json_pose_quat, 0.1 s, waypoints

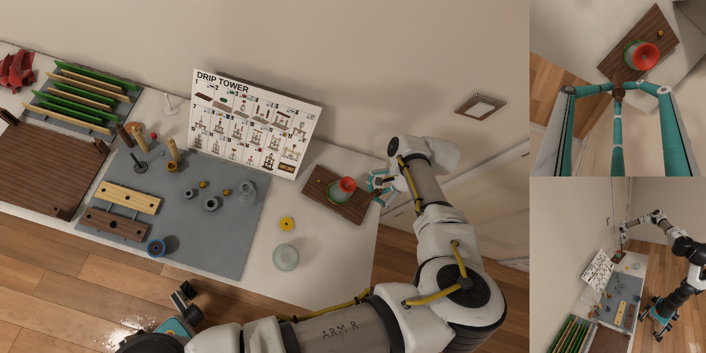R -63 -866 163, 2 -2 -100, 52 -85 3, 20, tips 0 -15 198, 15 9 199, -15 9 199. Base. Camera 36 -342 1001, 20 -33 -92, -69 -71 10
{"arm": {"position": [-0.063, -0.866, 0.163], "rotation": [0.013, 0.962, 0.271, 0.006], "gripper": 0.020, "thumb": [0.000, -0.015, 0.198], "index": [0.015, 0.009, 0.199], "middle": [-0.015, 0.009, 0.199]}, "base": [0.000, 0.000, 0.000]}

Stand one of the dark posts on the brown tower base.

{"arm": {"position": [-0.064, -0.867, 0.156], "gripper": 0.005, "thumb": [0.000, -0.004, 0.195], "index": [-0.003, 0.000, 0.192], "middle": [0.004, 0.000, 0.191]}}
